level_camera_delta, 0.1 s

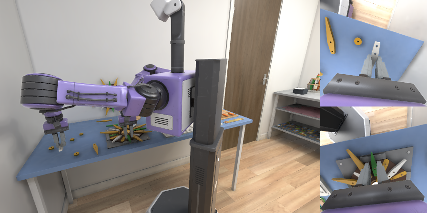R -191 412 789, 0 100 0, -92 0 -38, 21. L -503 387 665, -1 100 0, -88 0 -47, 15. Base. Camera 455, -1 29 96, 100 2 0

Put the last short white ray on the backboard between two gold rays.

R495474545500500500500 L534499516500525500485 B500500500
